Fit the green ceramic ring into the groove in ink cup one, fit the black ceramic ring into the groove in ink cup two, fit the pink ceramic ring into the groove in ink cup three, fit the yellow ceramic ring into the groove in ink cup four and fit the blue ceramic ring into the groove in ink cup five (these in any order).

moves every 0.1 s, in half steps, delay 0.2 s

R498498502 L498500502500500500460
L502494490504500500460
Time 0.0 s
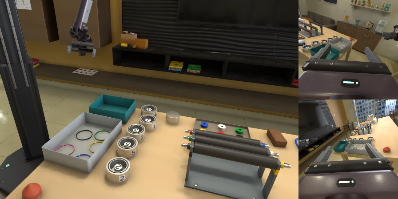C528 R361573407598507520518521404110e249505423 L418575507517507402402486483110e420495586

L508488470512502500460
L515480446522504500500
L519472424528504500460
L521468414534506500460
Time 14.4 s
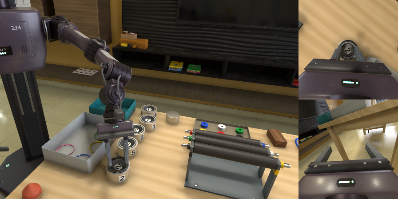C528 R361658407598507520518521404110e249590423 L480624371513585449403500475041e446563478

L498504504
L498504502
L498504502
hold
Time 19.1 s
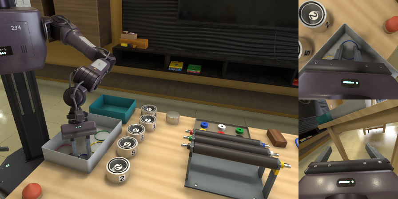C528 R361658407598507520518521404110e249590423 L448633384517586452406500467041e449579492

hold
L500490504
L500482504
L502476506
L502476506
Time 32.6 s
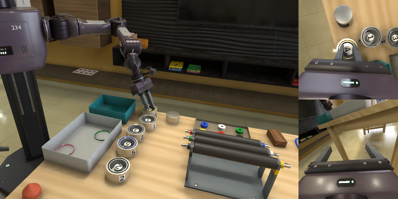C528 R361658407598507520518521404110e249590423 L505623464539588472442500419027e459548554

L427468439500496500500
L423476433500492502500e521492426
L421486433502490502500e521488410
L421490433502490502500e517488402
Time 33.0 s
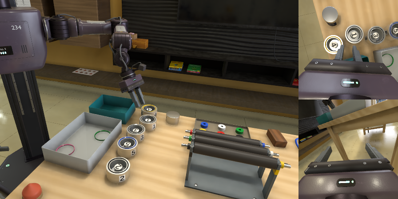C528 R361658407598507520518521404110e249590423 L491616451540588473444500417027e463547544

L419492431500490502500e511480392
L417494431500488502500e499460388
L419496433502488502500e489452384
L421498433502488502500e475448380
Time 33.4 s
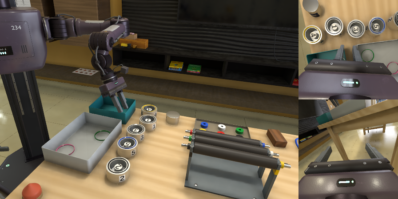C528 R361658407598507520518521404110e249590423 L473615436540588477451499413027e465542521

L419502433500490502500e461442382
L419504433500490502500e449448387
L419504433500488502500e435452387
L421510433500488502500e425462393
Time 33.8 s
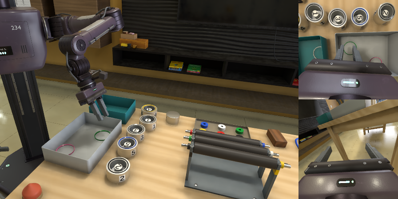C528 R361658407598507520518521404110e249590423 L455615420541589481459500409027e456529495

L423516435500492502500e427488405
L425522437500494502500
L435530447500496502500
L448536459
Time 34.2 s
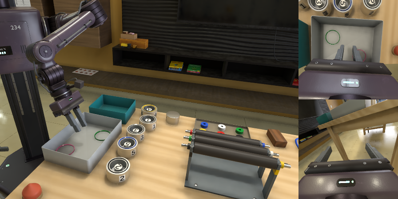C528 R361658407598507520518521404110e249590423 L438619405542590485466500406027e441526474

L466536472500500500500
L482532486
L492522496
L498512500
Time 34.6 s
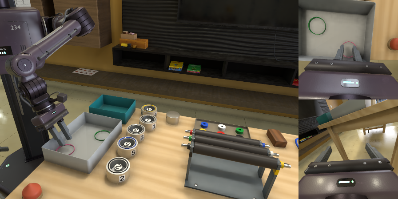C528 R361658407598507520518521404110e249590423 L430627398542590486467501406027e433532465

L500504502
hold
hold
hold
hold
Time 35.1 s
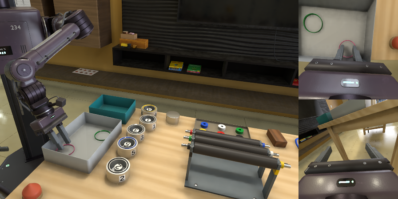C528 R361658407598507520518521404110e249590423 L429629397541590486467500406027e432534465

L504498504
hold
L502500504
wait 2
L500506504
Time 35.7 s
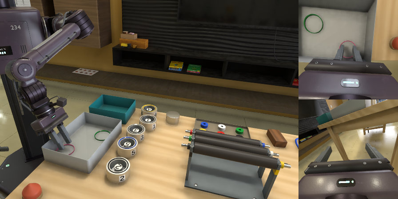C528 R361658407598507520518521404110e249590423 L430629398541590486467500406027e433534465

L500514504
L500518502
L500516502
L500510502
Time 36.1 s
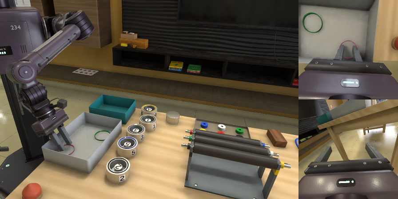C528 R361658407598507520518521404110e249590423 L430632398541590486467500406027e433535465

L500504502498500500516
hold
hold
hold
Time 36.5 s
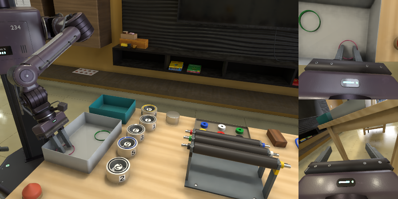C528 R361658407598507520518521404110e249590423 L430633398542590485467500406027e433536465

hold
hold
L500496502
L502490502
L502482502
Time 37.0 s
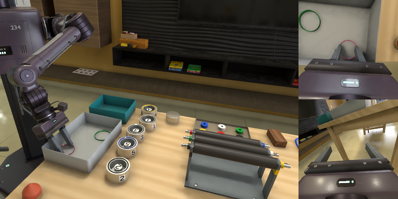C528 R361658407598507520518521404110e249590423 L430633398541590485467500406041e433536465

L504476502
L504476502
L502486504
hold
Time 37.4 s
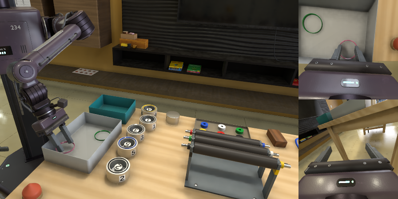C528 R361658407598507520518521404110e249590423 L430629398541590485467500406041e433534466

L502498502
hold
L500498502
hold
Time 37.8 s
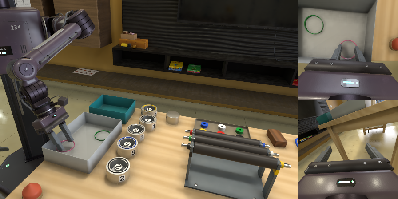C528 R361658407598507520518521404110e249590423 L430628398541590485467500406041e434533466

hold
L498498502
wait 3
L508478504
L520458508e508472514
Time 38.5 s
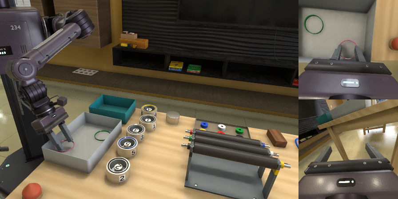C528 R361658407598507520518521404110e249590423 L430628398541590485467500406041e433533466

L546448518500502500500
L570448527500506500500
L588460535500510500500
L596476541500512500500
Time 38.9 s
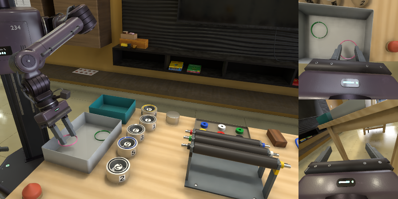C528 R361658407598507520518521404110e249590423 L437619400542590485466500406041e440526473

L598486541500514500500
L598492541500514500500e545494570
L596498541500514500500
L596502541500514500500e541520570
